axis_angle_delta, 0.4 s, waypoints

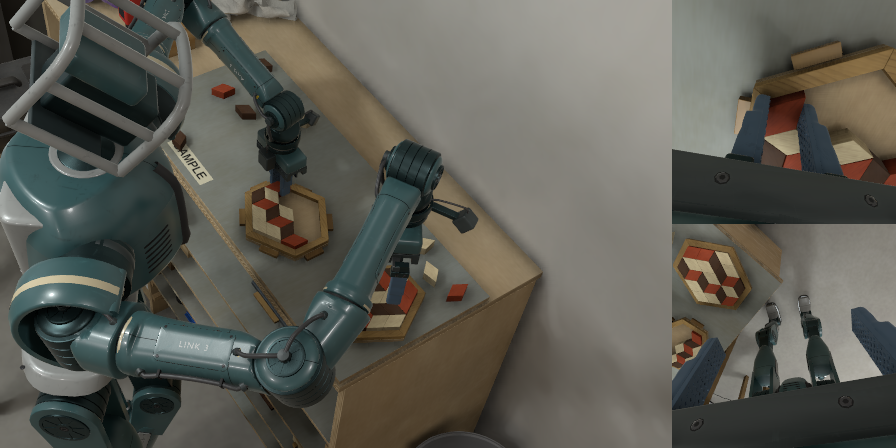R 476 -69 396, 0 0 -100, 0 -100 0, 110. L 295 378 45, 0 1 -100, 60 -80 -1, 26. Base. Camera 319 -927 1527, 5 63 -77, 100 3 8

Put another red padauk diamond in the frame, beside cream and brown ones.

right position: 0.0 0.0 0.0
left position: -0.1 -0.1 0.0; rotation: -0.31 0.14 0.94 0.5; gripper: 3.6
base: 0.0 0.0 0.0
